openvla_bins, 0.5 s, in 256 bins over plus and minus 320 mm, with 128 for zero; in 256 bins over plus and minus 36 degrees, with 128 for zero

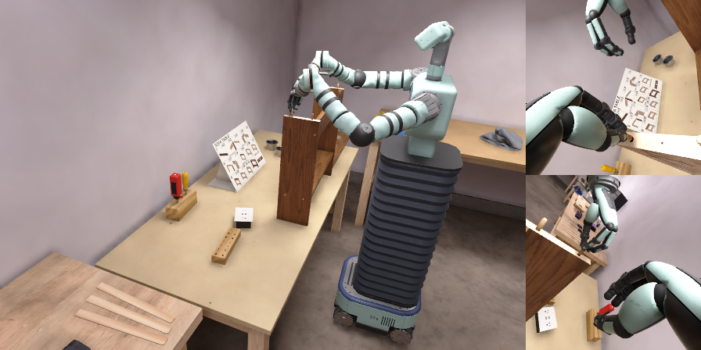R 172 -367 1693, -24 92 30, -71 4 -70, 22, tips 13 22 104, 18 56 105, 3 57 105. L 132 -279 1573, -14 81 56, 39 57 -72, 0, tips 13 -36 104, 18 -43 105, 3 -49 106. Base. Camera 1787, 4 -88 -47

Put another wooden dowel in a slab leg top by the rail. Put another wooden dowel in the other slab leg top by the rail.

128 128 128 128 128 128 69 128 128 128 128 128 128 128 128 128 128 130 129 128 128 128 0 128 128 128 128 128 128 128 128 128 128 128 128
